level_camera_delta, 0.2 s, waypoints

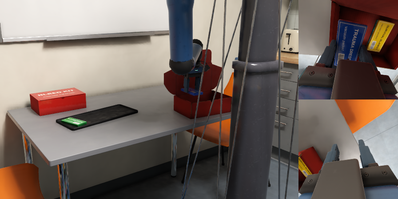R 531 389 1849, -7 97 25, 97 0 26, 50. L 219 402 1624, -4 100 6, 88 1 47, 57. Base. Camera 1265, 0 27 96, 100 0 0

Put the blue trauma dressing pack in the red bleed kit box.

R500500500 L529500514501502499494 B500500500
